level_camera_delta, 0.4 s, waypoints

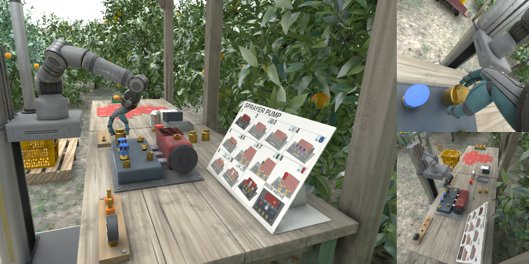R -309 294 1022, 10 99 -3, -95 11 30, 52, tips 13 7 105, 20 72 105, 5 72 105. Base. Camera 412, 1 27 96, 100 -3 0

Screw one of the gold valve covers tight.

R500500500500500500490t500505500i500495500m500495500 B500500500
